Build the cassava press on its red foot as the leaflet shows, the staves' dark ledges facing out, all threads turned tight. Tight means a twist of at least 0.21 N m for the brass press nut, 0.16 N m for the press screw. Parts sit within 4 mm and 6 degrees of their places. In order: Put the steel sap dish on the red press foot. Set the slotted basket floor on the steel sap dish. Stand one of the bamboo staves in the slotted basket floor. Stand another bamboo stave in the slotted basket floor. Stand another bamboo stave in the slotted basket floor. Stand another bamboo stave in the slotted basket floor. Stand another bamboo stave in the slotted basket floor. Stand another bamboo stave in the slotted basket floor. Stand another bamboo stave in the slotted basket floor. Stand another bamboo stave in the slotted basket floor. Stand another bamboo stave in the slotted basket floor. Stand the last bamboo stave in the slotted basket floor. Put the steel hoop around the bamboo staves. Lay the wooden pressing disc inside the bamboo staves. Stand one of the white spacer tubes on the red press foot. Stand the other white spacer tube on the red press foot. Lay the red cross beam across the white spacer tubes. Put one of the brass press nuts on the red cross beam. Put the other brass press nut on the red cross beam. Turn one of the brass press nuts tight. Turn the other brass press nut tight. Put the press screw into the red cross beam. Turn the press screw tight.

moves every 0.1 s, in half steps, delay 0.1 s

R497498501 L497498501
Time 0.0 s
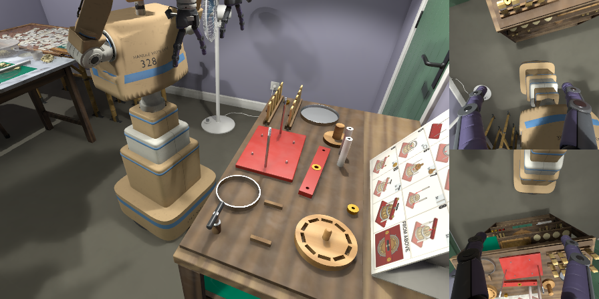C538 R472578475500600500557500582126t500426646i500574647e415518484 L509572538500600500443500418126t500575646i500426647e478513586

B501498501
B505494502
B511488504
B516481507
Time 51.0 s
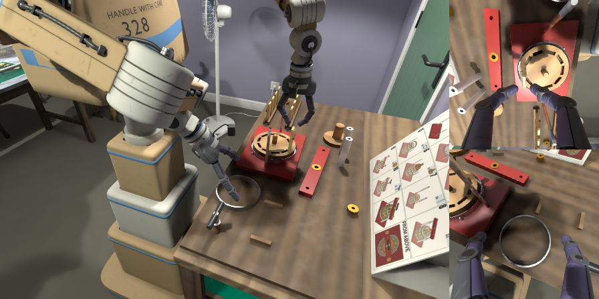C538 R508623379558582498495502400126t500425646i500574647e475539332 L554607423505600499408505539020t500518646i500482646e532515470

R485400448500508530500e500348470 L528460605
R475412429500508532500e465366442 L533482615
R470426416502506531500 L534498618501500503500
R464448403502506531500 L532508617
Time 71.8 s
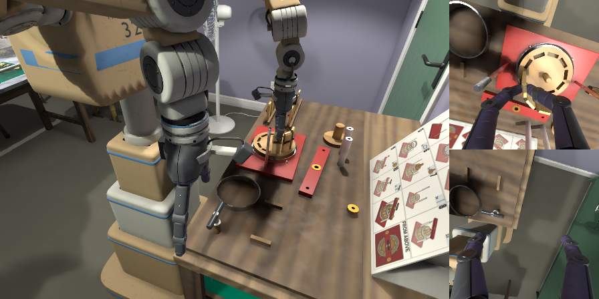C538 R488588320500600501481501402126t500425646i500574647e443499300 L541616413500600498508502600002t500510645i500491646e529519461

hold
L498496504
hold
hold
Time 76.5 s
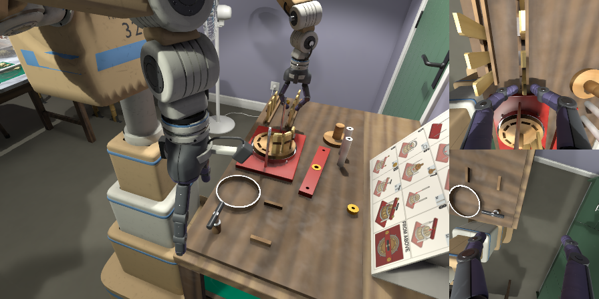C538 R488588320500600501481501402126t500425646i500574647e442499300 L563621468500600500593500463020t500519646i500482646e536518503

L497500501t500495500
Lt500495500i500504500
Lt500495500i500504500
Lt500495500
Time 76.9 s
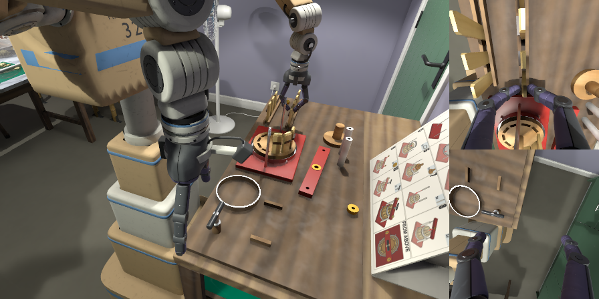C538 R488588320500600501481501402126t500425646i500574647e442499300 L563623468500600500593500463009t500512646i500487646e536519503

Lt500495500i500504500
Lt500496498i500505498
Lt500490495i500516493
Lt500484491i500526486
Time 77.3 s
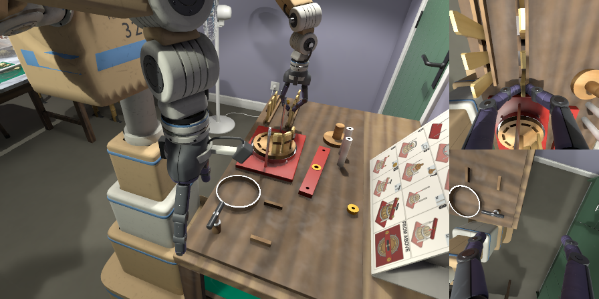C538 R488588320500600501481501402126t500425646i500574647e442499300 L563622468500600500593500463005t500509646i500488647e536519503

L497494501t500483490i500527485
L497480501t500482490i500527485
L496460500500496500500t500483491
L483430495500476500500
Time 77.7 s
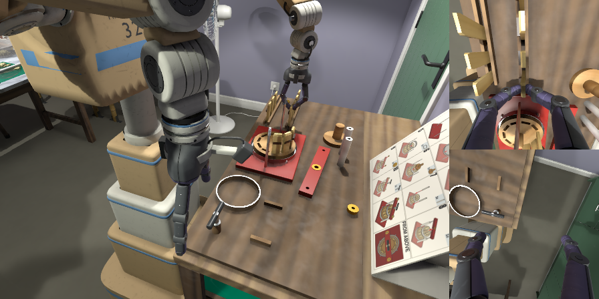C538 R488588320500600501481501402126t500425646i500574647e442499300 L563620468500600500593500463002t500508645i500489646e536518504

L466408488500456500500
L434422477499446502500
L405450463501444503500
L393476450501446503500e504494474
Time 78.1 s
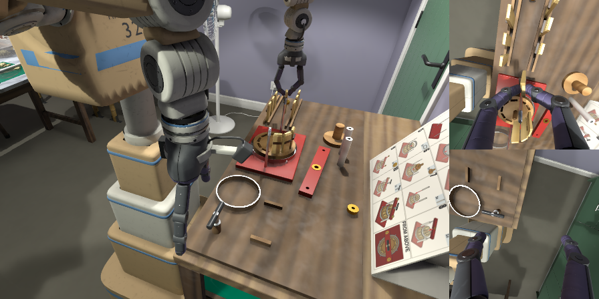C538 R488588320500600501481501402126t500425646i500574647e442499300 L553604463501600499600499495002t500508645i500489646e535510509

L398494438501448503500e509502452
L415502417499446502500e508510417
L439504401499446502500e503500393
L468504389498448504500e494496387
